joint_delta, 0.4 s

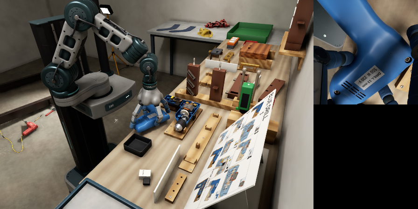R joints 83 -118 25 112 1 44 52, 373 43 43, -1 -2 -100, 96 -28 -1, 64, tips 0 -40 156, 98 0 155, 0 43 158, -99 0 155. Torso joints 574. Base. Camera 884 -537 624, -53 65 -55, 79 62 -3

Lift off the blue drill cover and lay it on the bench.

R500500526511499458501485t500541478i501500500m500439457r501500500 B500500500
